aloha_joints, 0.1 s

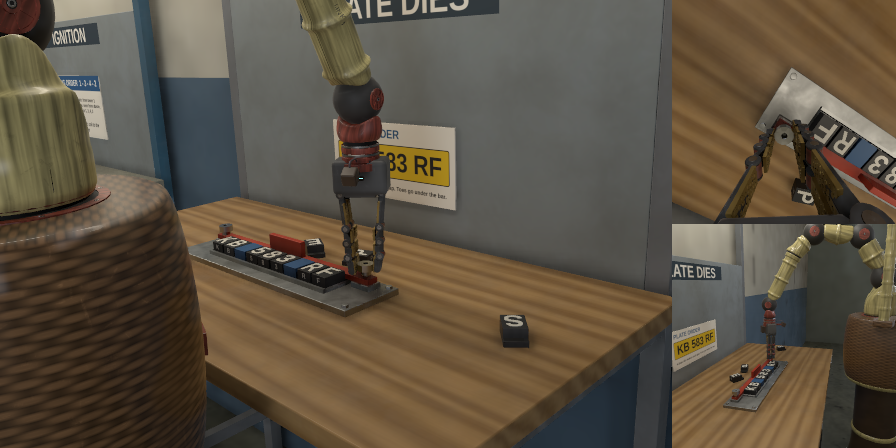R joints -29 32 43 77 1 27 -28, 536 281 63, 0 0 -100, -83 56 0, 28. Torso joints 415. Base. Camera 102 -738 440, 34 90 -27, 93 -37 -6
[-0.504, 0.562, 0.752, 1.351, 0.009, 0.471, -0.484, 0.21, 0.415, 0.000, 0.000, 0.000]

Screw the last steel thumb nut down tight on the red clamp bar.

[-0.504, 0.569, 0.747, 1.348, 0.008, 0.477, 0.064, 0.14, 0.415, 0.000, 0.000, 0.000]
